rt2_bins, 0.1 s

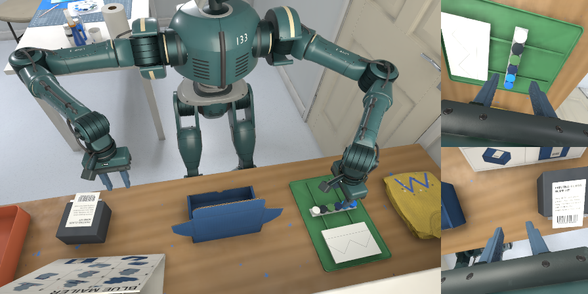R 391 -351 911, 19 1 -98, -1 -100 -1, 40. L 509 308 851, -1 17 -98, -100 -1 1, 53. Base. Camera 820 -127 1576, -61 11 -79, 18 98 0

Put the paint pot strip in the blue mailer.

0 128 128 128 128 128 128 162 129 129 128 128 128 128 131 128 128 128
